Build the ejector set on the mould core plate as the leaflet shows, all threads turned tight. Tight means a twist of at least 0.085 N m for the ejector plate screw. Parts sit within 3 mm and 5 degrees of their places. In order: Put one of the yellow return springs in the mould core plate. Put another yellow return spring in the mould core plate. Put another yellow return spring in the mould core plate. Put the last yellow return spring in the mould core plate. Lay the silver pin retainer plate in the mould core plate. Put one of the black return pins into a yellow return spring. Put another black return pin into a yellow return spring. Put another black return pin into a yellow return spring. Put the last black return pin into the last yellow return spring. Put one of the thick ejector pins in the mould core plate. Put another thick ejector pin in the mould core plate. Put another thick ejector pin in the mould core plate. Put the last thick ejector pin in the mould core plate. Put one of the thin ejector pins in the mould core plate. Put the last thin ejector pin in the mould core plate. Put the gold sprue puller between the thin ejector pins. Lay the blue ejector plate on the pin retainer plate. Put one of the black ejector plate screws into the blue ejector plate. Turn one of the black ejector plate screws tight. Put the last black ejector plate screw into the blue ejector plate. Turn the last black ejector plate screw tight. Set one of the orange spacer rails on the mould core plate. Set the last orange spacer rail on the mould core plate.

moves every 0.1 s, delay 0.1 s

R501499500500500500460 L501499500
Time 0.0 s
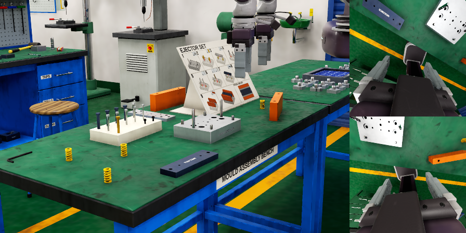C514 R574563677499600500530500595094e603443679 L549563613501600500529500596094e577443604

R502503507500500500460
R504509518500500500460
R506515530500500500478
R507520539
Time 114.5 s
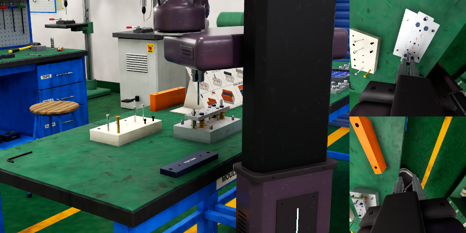C514 R623581700500600501596500473026e611462669 L518577664500600500590500456010e512457632

L499509499
L499518499501500499500
L499516499
L499510499
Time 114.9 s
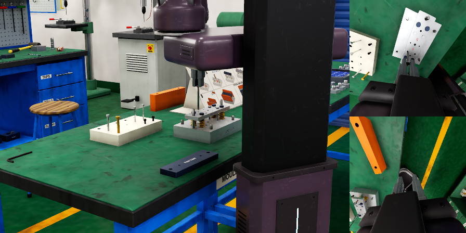C514 R623581700500600501596501473026e611462669 L518582664501600500590500456010e512460634

L499511499
L499515499
L500518499
L500518499
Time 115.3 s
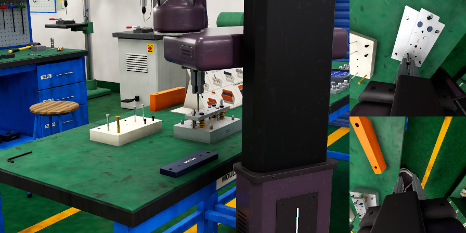C514 R623581700500600501596500473026e611462669 L518588664501600500590499456010e513465637

L500515499
L499512499
L499515498
L499520498
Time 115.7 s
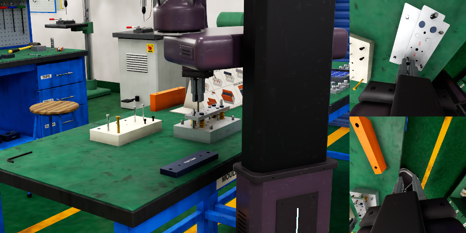C514 R623581700500600501596500473026e611462669 L518595664501600500590499456010e513471640

L499519499
L499514499
L499506499
L500501499
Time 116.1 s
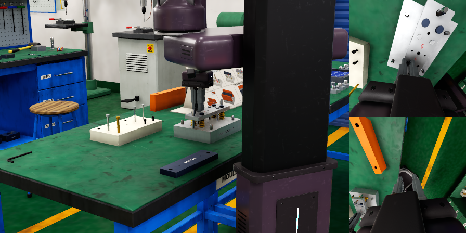C514 R623581700500600501596501473026e611462669 L518602664501600500590499456010e513478642

hold
hold
L499499499500500500510
L499499499500500500506
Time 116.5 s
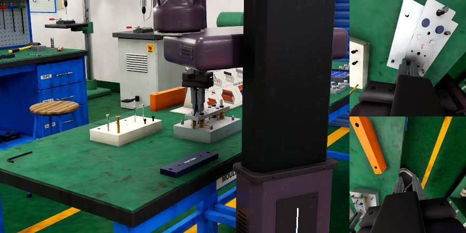C514 R623581700500600501596500473026e611462669 L518602664501600500590500456012e514478642

hold
hold
L500494499
L499483499
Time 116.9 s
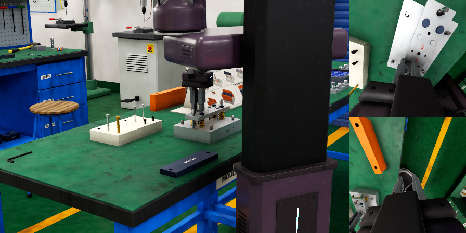C514 R623581700500600501596500473026e611462669 L518602664501600500590500456016e513478642

L494479497500500500508
L486484495
L474492494
L461497492
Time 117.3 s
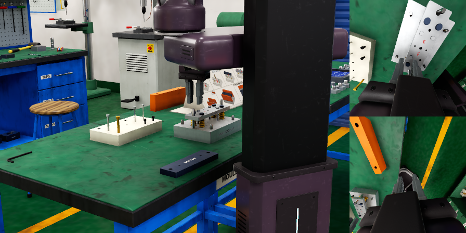C514 R623581700500600501596501473026e611462669 L514595663501600500590500456024e511472640

L452499490
L449500489
L449499489
L448499488
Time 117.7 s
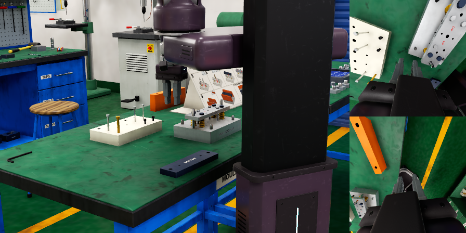C514 R623581700500600501596501473026e611462669 L494595660502600500590499456024e497471639

L448500488
L448500488
L448500488
L448500489499500502500
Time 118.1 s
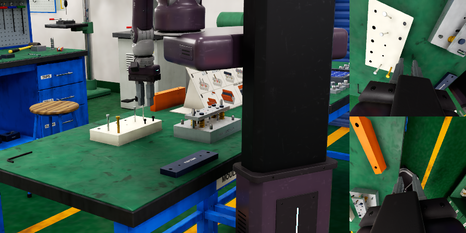C514 R623581700500600501596501473026e611462669 L472595656502600501590499456024e480471636

L449500489
L450499489
L456499490
L466499492
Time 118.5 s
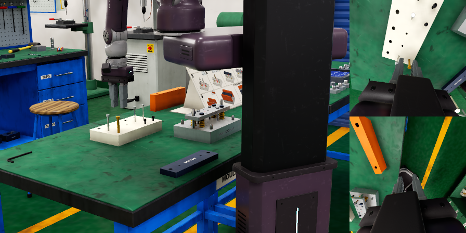C514 R623581700500600501596501473026e611462669 L451595652501600500590499456024e466472630

L479500495
L491500497
hold
hold
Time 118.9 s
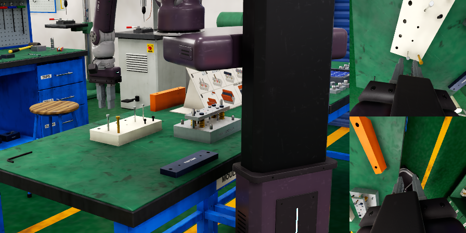C514 R623581700500600501596500473026e611462669 L443595650501600500590499456024e460474627

hold
L500507500
L500515501
L501516500
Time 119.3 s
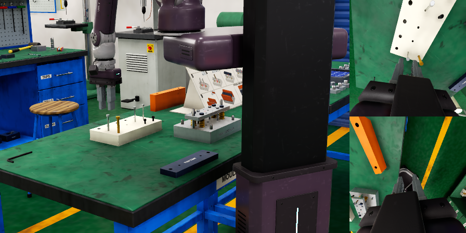C514 R623581700500600501596500473026e611462669 L443597650500600500590499456024e460475628

L501512499
L500507499
hold
hold
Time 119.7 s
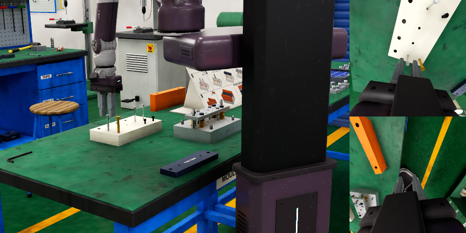C514 R623581700500600501596500473026e611462669 L443602651500600499590499456024e459480629

L500499499500500500476
L500499499
hold
hold
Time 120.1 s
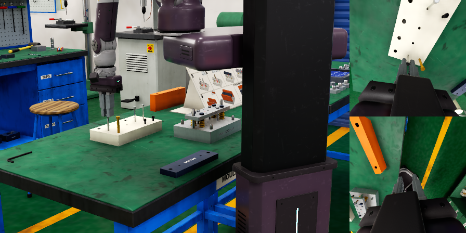C514 R623581700500600501596500473026e611462669 L443602651500600499590499456010e459480629

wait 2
L500486499
L500472499
L502461499
L505457499
